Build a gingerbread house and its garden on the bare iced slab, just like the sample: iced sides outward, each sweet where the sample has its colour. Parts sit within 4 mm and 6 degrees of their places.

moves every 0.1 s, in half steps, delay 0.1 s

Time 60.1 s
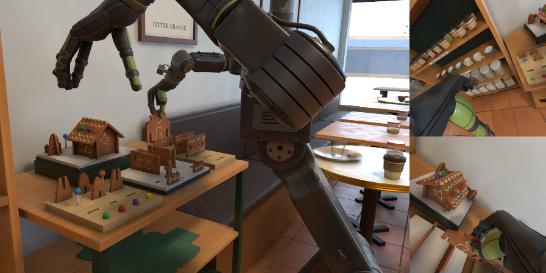C513 R458554572501600502416500554004t515536625i524555626m506554626r490543556l478541551e532506613 L455512400500600500598499478096t515512623i521394624m504394625r487393622l472396602e524506351

R536506414
R528516439
R517526467
R510524488
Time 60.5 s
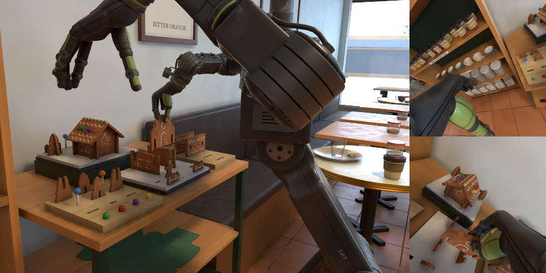C513 R463557558501600502416499554004t515536625i524554626m506554626r490543556l478541551e523508610 L455512399500600500598500478096t515512623i521394624m504394625r487393622l472396602e524506351

hold
hold
hold
hold
hold
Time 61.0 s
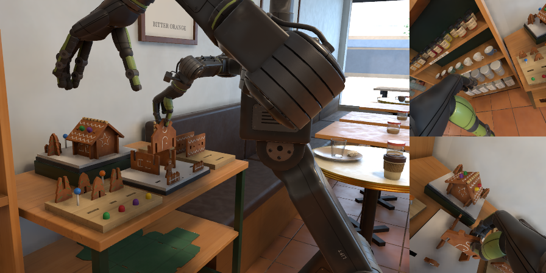C513 R464558558501600502416500554004t515536625i524555626m506554626r490543556l478541551e523508610 L455512400500600500598500478096t515512623i521394624m504394625r487393622l472396602e524506351

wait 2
R504500503
hold
Ri498494498m500495498
hold
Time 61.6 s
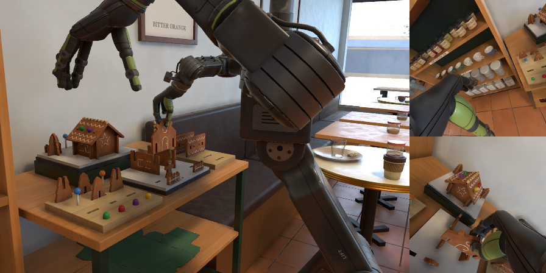C513 R464559558501600502416500554004t515536625i524554626m506554626r490543556l478541551e523509610 L455512400500600500598500478096t515512623i521394624m504394625r487393622l472396602e524506351

R500498500
R498500501498498501500
R496504502496496502500
R497506504
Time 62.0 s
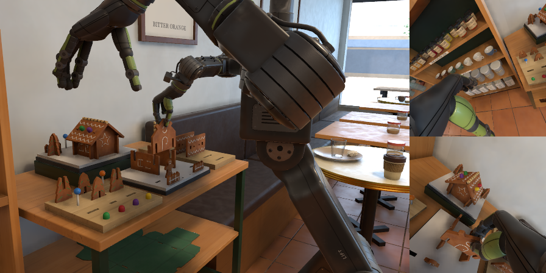C513 R463559558500600501415500553004t515536625i523554626m506554626r490543556l478541551e524509611 L455512400500600500598500478096t515512623i521394624m504394625r487393622l472396602e524506351

R501508502
R503510501
R502510499
R501508502
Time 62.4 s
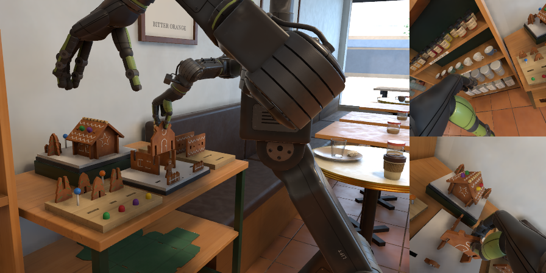C513 R463561558500600500415500553004t515536625i523554626m506554626r490543556l478541551e524510611 L455512400500600500598500478096t515512623i521394624m504394625r487393622l472396602e524506351

R503508501
R503510501
R502510499
R501510502
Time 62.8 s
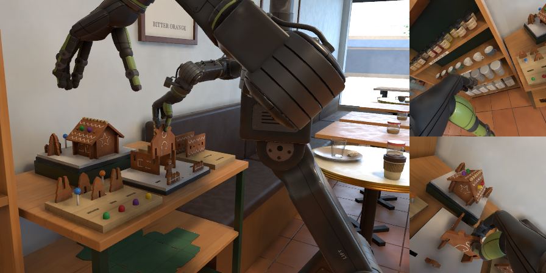C513 R463564558500600500415500553004t515536625i523554626m506554626r490543556l478541551e524511611 L455512400500600500598500478096t515512623i521394624m504394625r487393622l472396602e524506351

R503510501
R503510501
R502508499
R501508502
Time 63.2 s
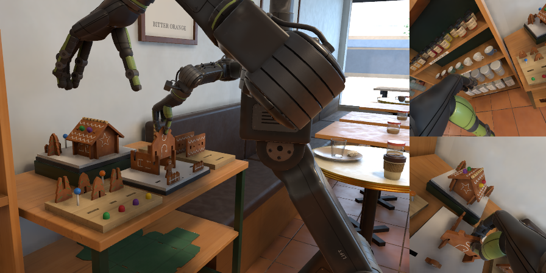C513 R463567558500600500415500553004t515536625i523554626m506554626r490543556l478541551e524513610 L455512400500600500598500478096t515512623i521394624m504394625r487393622l472396602e524506351

R501508502
R503510501e501500502
R503510501e501500502
R503508501
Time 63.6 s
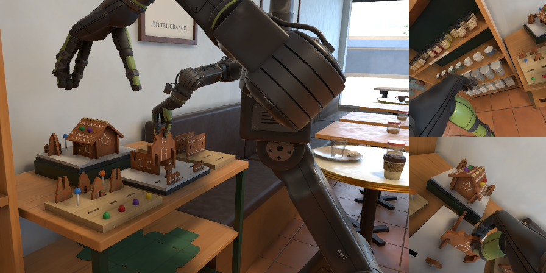C513 R463569558500600500415500553004t515536625i523554626m506554626r490543556l478541551e524513610 L455512400500600500598500478096t515512623i521394624m504394625r487393622l472396602e523506351

R502508499
R502510499
R503510501
R501510502
